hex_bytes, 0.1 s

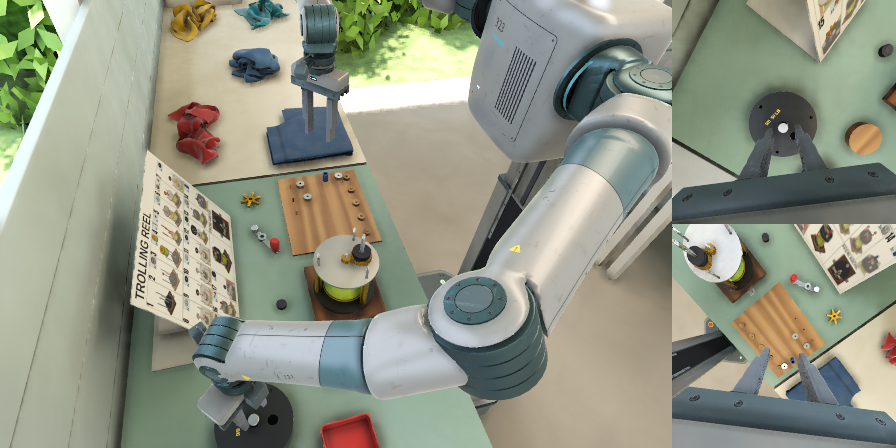R -21 609 856, 0 100 -1, -84 1 55, 52. L -129 793 250, 1 100 0, 54 -1 84, 38. Base. Camera 874, 2 74 67, 100 -3 0

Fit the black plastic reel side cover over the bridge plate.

7E082F7FE8008008009858027FE8068037F77FBB38800800800
